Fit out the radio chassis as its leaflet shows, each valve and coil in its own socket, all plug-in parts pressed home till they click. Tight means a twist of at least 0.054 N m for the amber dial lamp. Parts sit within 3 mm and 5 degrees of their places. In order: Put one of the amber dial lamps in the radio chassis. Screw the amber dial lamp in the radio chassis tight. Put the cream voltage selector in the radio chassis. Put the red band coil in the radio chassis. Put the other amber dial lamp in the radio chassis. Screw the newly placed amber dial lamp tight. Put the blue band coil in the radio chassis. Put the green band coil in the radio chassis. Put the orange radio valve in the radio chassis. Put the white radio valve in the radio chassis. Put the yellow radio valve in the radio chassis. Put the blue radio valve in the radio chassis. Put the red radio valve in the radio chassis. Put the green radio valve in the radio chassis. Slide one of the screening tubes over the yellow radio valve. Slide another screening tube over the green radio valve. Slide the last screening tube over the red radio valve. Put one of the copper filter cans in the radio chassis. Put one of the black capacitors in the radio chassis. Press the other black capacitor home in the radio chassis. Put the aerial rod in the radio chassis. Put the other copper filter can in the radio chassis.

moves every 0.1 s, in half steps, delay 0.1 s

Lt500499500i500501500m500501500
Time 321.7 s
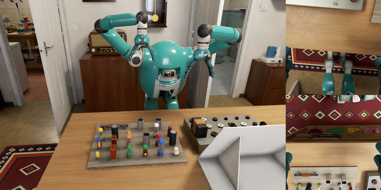C525 R501573548499600499599501513126t500425646i512574647m488574647e436530582 L581587508499600500401499486126t500575645i512426647m488426647e639543553

L500502498500498500500t500491500i500509500m500509500
L501504496500494500500t500488500i500512500m500512500
L504508491500488500500t500489500i500511500m500511500
L507512486500484500500t500492500i500511500m500511500
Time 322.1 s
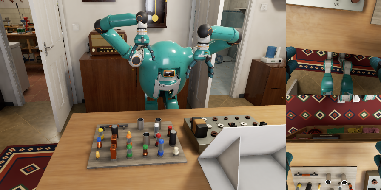C525 R501573548499600499599501513126t500425646i512574647m488574647e436530582 L582587507499600500402499483112t500565646i512436647m488436647e638543553

L508516482500476500500t500493500i500511500m500511500
L511520477500468500500t500494500i500511500m500511500
L512524474500466500500t500494500i500511500m500511500
L512524472500466500500t500493500i500511500m500511500
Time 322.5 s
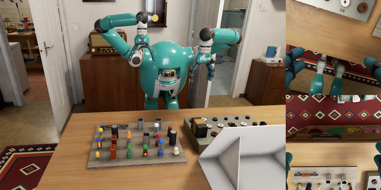C525 R501573548499600499599501513126t500425646i512574647m488574647e436530582 L584591503499600500407499463091t500557646i512448647m488448647e638544552

L512524472500464500500t500493500i500511500m500511500
L512524474500464500500t500492500i500511500m500511500
L510524475500464498500t500492500i500512500m500512500
L510524473500464498500t500491500i500512500m500512500
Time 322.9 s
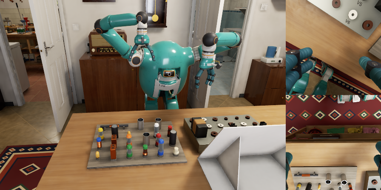C525 R501573548499600499599501513126t500425646i512574647m488574647e436530582 L586596497499600500420500439070t500549646i512461647m488461647e638547550

L512524472500466500500t500491500i500512500m500512500
L512524474498466500500t500491500i500513500m500513500
L512526474498464500500t500489500i500513500m500513500
L510526475500464500500t500488500i500506500m500506500e492508494
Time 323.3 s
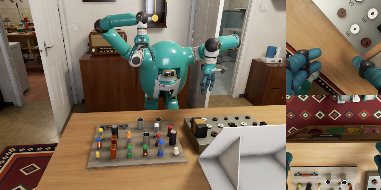C525 R501573548499600499599501513126t500425646i512574647m488574647e436530582 L589602491500600500440500420046t500538646i512475647m488475647e636549548

L509526475500466500500t500487499i500506499m500506499e488504493
L509526477500466498500t500487499
L511528479500464498500t500496499i500504499m500504499
L509530479500464500500t500487495i500512496m500512496
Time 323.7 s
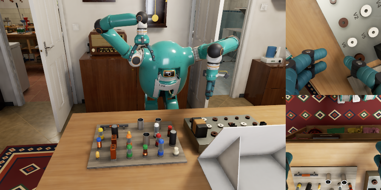C525 R501573548499600499599501513126t500425646i512574647m488574647e436530582 L591608486500600500463500407024t500523645i512482646m488482646e634551547

L507530484500468500500t500495500i500501500m500501500
L505526488498474500500t500497501
L503520493498480500500t500502502i500496502m500496502
L501514498500486500500t500492497i500506498m500506498
